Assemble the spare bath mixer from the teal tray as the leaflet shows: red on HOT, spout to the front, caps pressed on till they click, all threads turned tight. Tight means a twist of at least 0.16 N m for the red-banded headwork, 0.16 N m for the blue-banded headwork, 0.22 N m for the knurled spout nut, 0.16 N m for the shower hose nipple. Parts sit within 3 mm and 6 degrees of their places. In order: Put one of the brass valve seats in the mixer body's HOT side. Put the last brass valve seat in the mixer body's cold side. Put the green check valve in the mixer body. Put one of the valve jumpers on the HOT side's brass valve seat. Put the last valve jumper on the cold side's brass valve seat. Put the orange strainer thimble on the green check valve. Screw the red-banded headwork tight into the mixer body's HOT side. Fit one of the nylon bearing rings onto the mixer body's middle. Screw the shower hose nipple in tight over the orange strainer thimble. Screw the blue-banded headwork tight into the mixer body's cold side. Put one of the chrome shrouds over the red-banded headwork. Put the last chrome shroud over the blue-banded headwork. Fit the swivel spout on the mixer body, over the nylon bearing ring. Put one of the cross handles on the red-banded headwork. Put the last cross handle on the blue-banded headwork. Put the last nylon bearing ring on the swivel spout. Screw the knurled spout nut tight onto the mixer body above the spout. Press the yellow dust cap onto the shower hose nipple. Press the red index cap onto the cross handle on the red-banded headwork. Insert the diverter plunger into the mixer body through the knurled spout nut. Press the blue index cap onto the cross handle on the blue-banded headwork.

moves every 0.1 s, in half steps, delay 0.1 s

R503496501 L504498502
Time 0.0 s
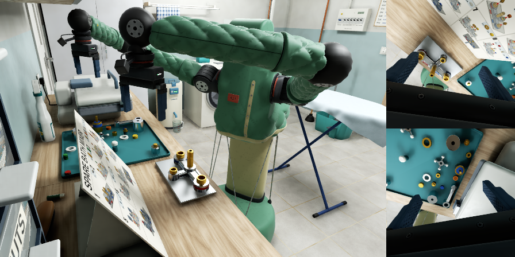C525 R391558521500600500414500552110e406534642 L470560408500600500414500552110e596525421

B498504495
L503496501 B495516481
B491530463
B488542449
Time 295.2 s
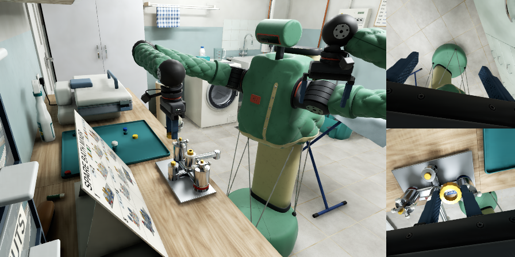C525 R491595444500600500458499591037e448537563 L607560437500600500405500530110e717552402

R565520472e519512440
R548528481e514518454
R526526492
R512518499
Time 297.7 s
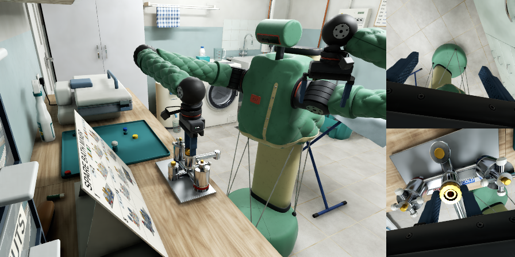C525 R503606439500600500473500596037e450540553 L606560438500600500405500530110e717552402

R501500502500594500500
R501500502498602501500
R501500502498604501500e512478492
R501500502500606500500
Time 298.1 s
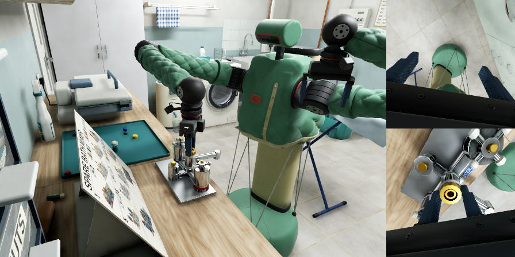C525 R503606439500600500544500590037e452534554 L606560438500600500405500530110e717552402

R501500502500606500500
R501500502498604501500e515476490
R501500502498604501500
R501500502500604500500e516472489
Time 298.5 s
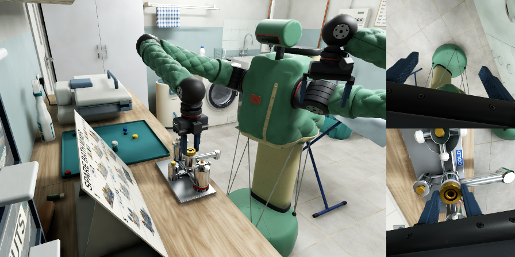C525 R503606439500600500595500532037e455528554 L607560438500600500405500530110e717552402

R501500502500606500500
R501500502500606500500
R501500502500604500500e523468487
R501500502500604500500
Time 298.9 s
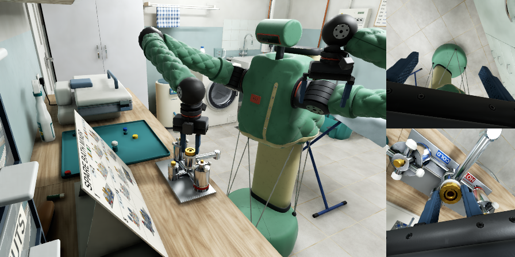C525 R503606439500600500590500456037e459520554 L606560438500600500405500530110e717552402

R501500502500606500500
R501500502500606500500
R501500502500602500500e532464483
R501500502500604500500
